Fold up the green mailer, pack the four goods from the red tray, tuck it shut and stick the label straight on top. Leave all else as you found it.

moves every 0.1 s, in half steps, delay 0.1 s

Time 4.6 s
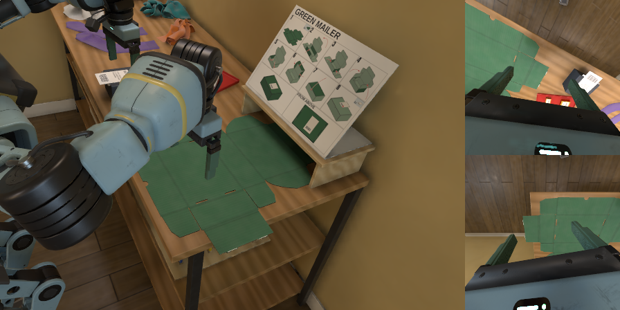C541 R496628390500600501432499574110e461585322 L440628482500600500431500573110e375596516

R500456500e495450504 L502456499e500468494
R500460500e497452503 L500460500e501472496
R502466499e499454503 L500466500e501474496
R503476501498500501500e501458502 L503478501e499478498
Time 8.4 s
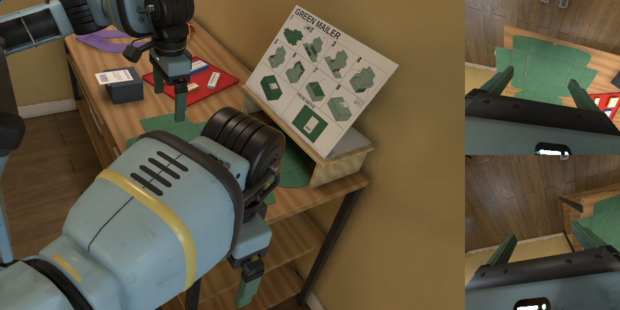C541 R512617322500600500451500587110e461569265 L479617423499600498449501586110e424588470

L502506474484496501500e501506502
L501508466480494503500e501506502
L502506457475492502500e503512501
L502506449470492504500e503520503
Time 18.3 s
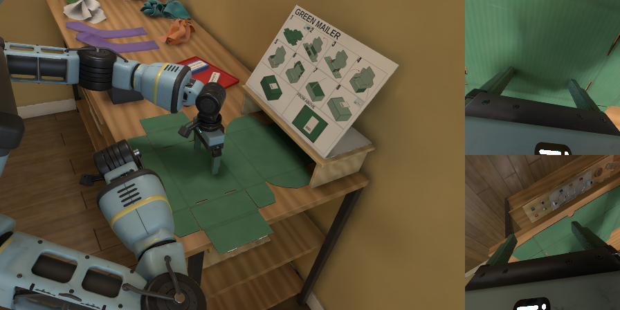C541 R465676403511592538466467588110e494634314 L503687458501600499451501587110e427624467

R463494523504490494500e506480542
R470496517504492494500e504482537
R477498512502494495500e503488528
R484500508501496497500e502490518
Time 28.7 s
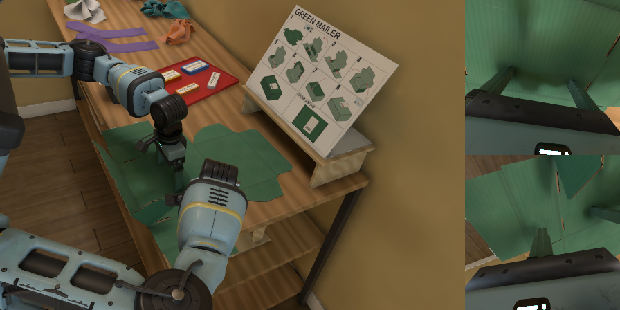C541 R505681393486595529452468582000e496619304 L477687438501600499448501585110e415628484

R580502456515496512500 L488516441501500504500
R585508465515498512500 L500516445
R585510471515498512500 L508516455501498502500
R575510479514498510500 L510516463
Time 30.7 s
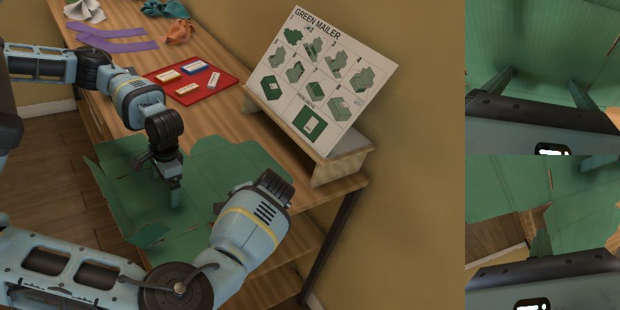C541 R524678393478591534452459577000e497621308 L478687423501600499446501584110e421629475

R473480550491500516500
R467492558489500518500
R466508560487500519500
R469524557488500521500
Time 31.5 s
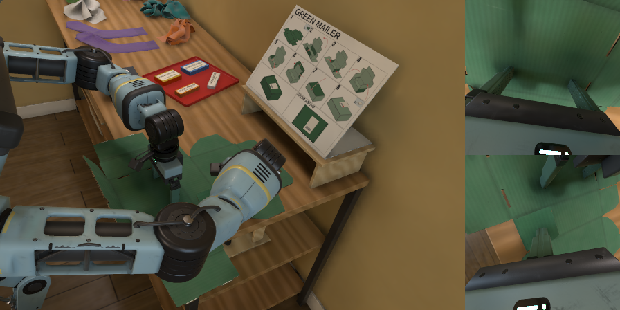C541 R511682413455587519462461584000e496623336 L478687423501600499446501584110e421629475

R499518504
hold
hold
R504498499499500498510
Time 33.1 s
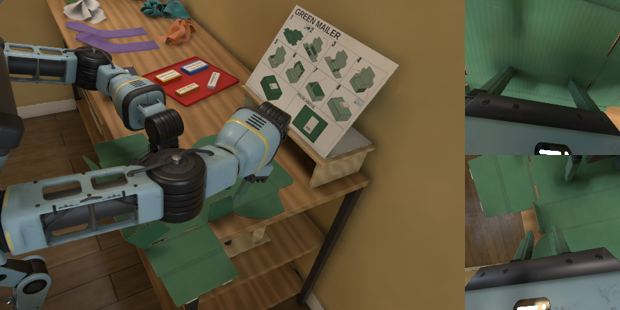C541 R520671406469593481447500585036e492611355 L478687423501600499446501584110e421629475

R487544494
R489540493 L498528501508500506500
R496524495500500500500 L498530501
hold
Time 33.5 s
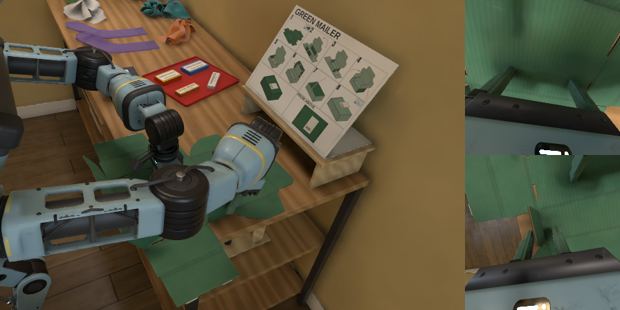C541 R517679405469593481447500585036e493616351 L478687423501600500446501584109e421629475

R504502501
R504502501500500500497
hold
R504502501500500500497
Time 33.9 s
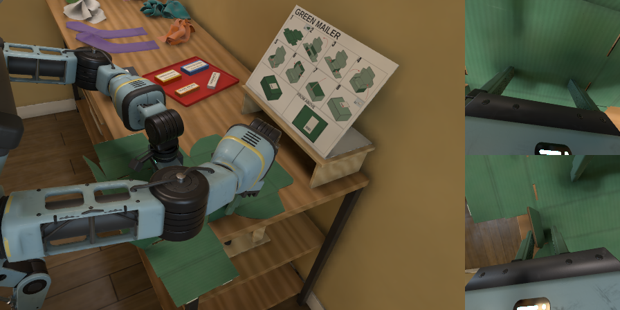C541 R517680405470593481447500585033e493616351 L478687423501600499446501584109e421629475

hold
R504502501500500500497
hold
R502504499501500502497
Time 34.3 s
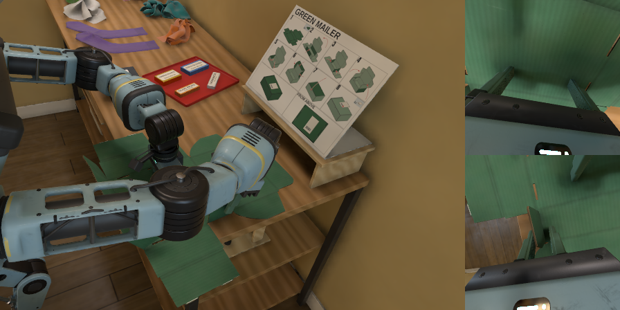C541 R517680405470594481447500585026e493616351 L478687423501600499446501584109e421629475

hold
R504502499500500500497
R504502501
R504502501500500500497
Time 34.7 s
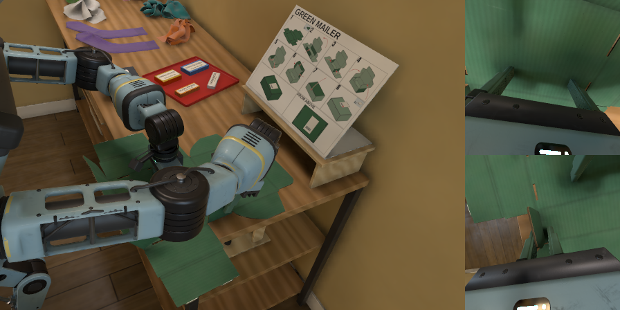C541 R517680405470593481447500585020e494617350 L478687423501600499446501584109e421629475

hold
R502502499500500500497
Re501492502
R504502501501500502497
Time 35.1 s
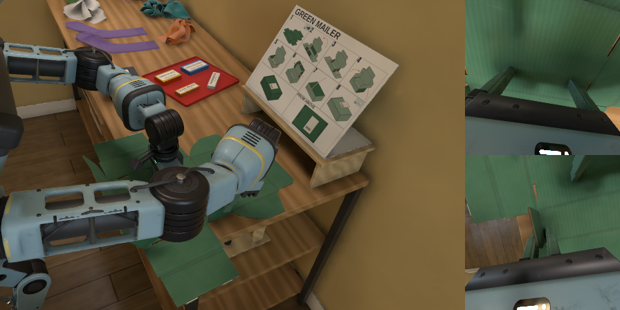C541 R517680405470594481447500585014e494616350 L478687423501600499446501584109e421629475

hold
R502506499498500501497
hold
R504502501500500500497
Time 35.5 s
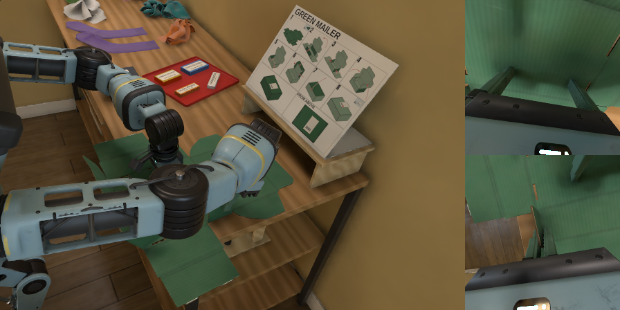C541 R517680405470593481447500585007e493616351 L478687423501600499446501584109e421629475

R504502501
hold
hold
R485490494
R469478483
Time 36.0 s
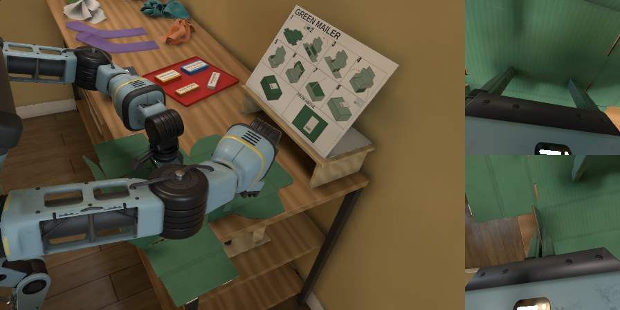C541 R517680404470593480447501585002e493616351 L478687423501600499446501584109e421629475

R456476475
R450480473
R446488472
R447496474e509494457
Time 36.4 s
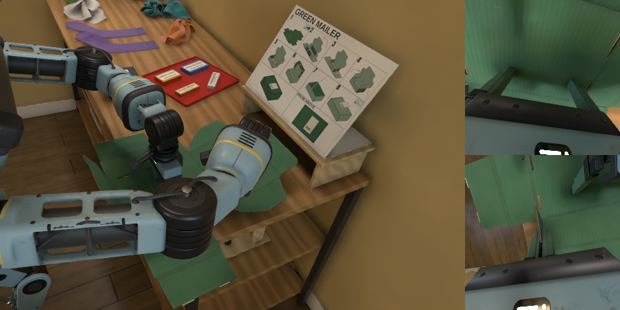C541 R511675399473594481447501585002e497613339 L478687422501600499448501585109e421629475

R461504484
R478506493
hold
hold
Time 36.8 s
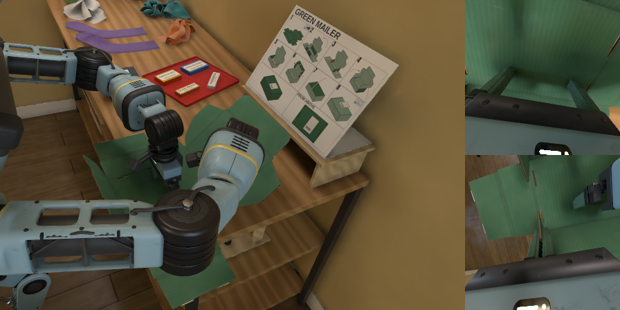C541 R505674396472594482448501585003e498611333 L478687422500600499448501586109e421629475

R487508498508496493500 L494490506508496506462
R481512494516496480500 L487448506510496505460e508464504
R480514490518498473500 L488414502507496502460e507448508
R480518490519500470500 L484406501503498501460e502450512
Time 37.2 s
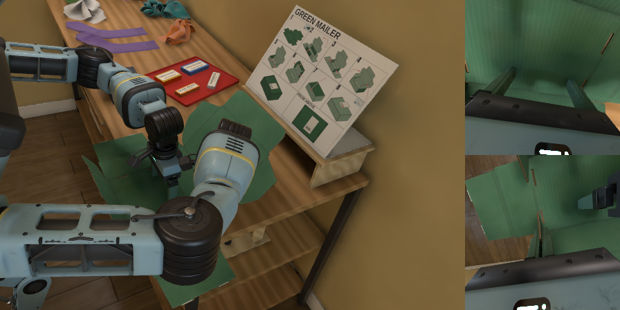C541 R503675395480597487447500585002e499610327 L476682423499600501447498585094e422626475

R484520491519500470500 L467416503501500502460
R487522492520498472500 L449432500498500501460
R487524492519498470500 L430458499494500500460
R487526494518500471500 L415482497492500501463
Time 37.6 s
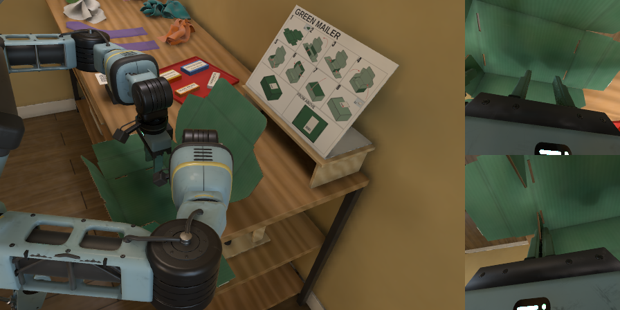C541 R500676393504600502447500585002e499609316 L469664423499600501447498585037e420617480

R490528495516500473500 L406496496491500499500
R492528494517498475500e496514476 L406500496491500499500e456510545
R492530494516498478500e495516480 L405502494489500499500e455510543
R494528496514500480500e497518484 L407502494490500501500
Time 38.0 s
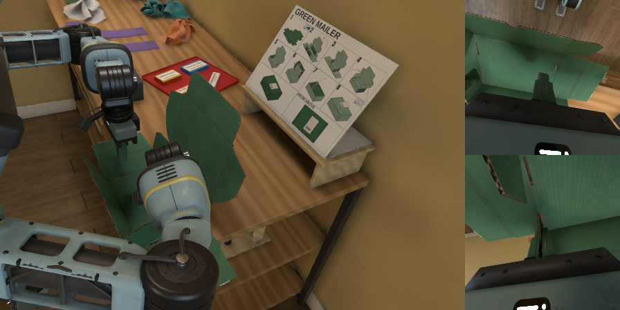C541 R498678392528595517447501585002e498611309 L449661422501600495447504585000e411619490

R497524497507500489500e498516494 L410502495490500501500
R500518500 L414502496490500501500
L418502496489500504500
L427502495486500509500
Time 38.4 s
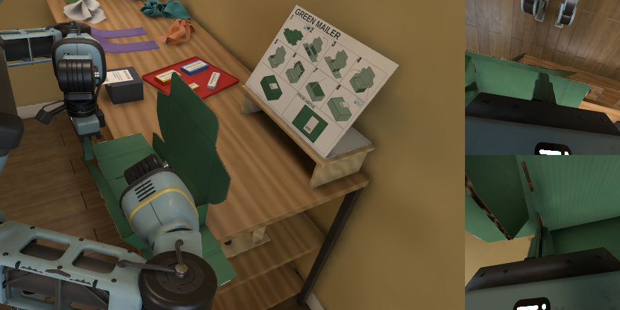C541 R497680392538589523447500585002e497613307 L429661420501599488447511584000e402622497

L457502498
L487500500
hold
hold
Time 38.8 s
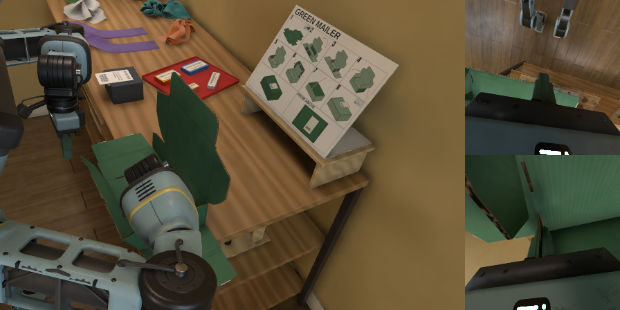C541 R497680392538590523447500585002e497613307 L419661420498598482446514583000e397624501

hold
hold
L503502501
L505504502
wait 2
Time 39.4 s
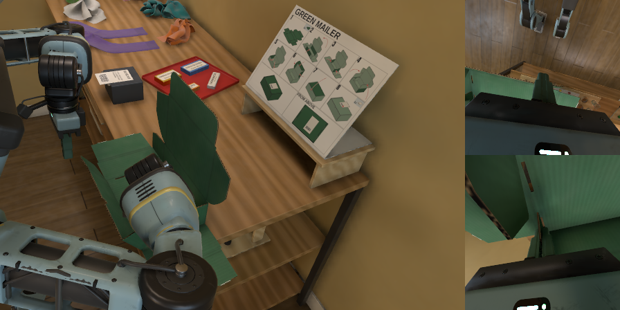C541 R497680392538590523447500585002e497613307 L419661420498598482446514583000e397624501

hold
L503538503
L506578504499500498500
L506592504502500495500
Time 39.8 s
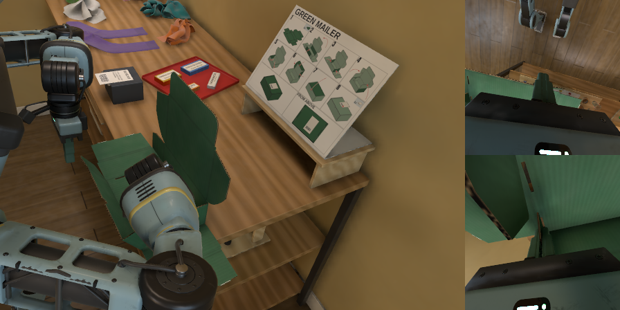C541 R497680392538590523447500585002e497613307 L419667420498598482446514583000e396626501

L504584507506500492500
L514554529505500490500
L526520557505498490500
L531490572507496489500e453466535
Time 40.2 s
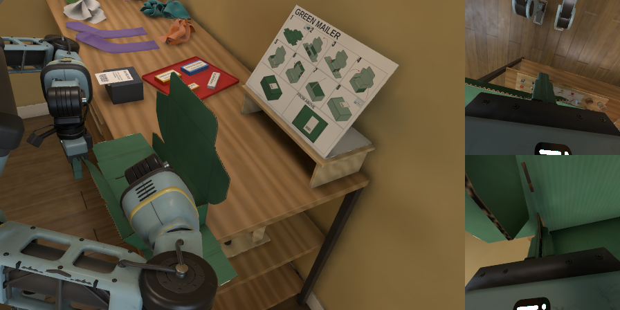C541 R497680392538590523447500585002e497613307 L422682425504599486447514584000e389635501

L536476574508498487500
L549478562506498485500
L562486546500498487500
L575498527494500494500
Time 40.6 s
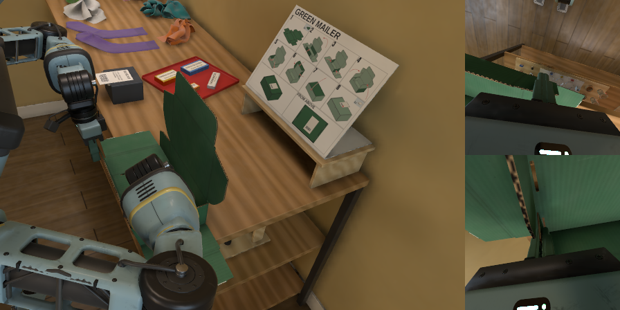C541 R497680392538590523447500585002e497613307 L430678439514599490447516583000e380629508

L580510504488502502500
L573522477487502505500
L567528454488502502500e557520468
L552534436489502498500e554526465
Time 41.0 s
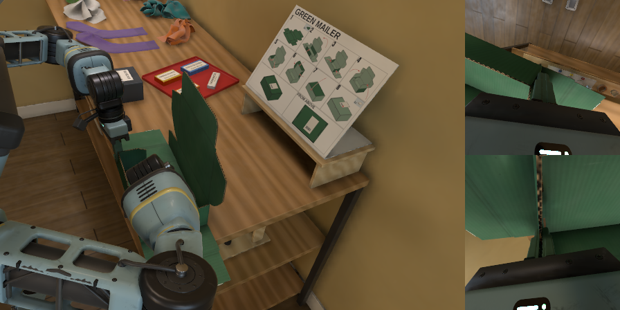C541 R498681391539589522449501586004e497613307 L446679439513598483447522582000e385630505

L537540418487500494500e547536463
L518540411489500493500
R498502505503498501500 L505500509502500499510
L505500509500500500505
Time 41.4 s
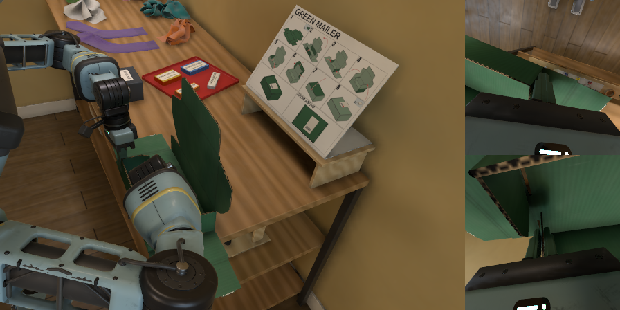C541 R501681389543589517453506588007e497613307 L449680433512597479448524582000e391632502

L507500502499498498500
R489504506
R491502503 L502500495
R491502503501494502490
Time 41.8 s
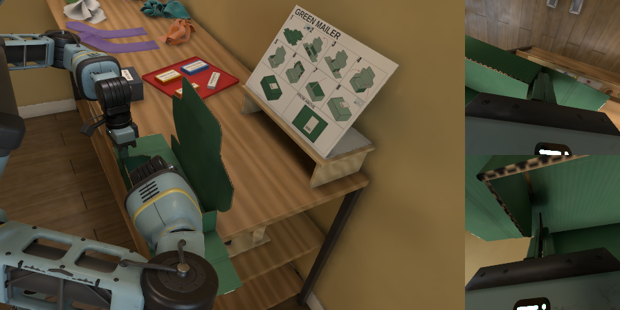C541 R502681389543589518454505589004e497613307 L449680435512597480448523582000e391631502

R491504505501494502500 L506500504
R491510505 L508500518499502498500
R491512503 L515500526501506497500
L520500529501510497500
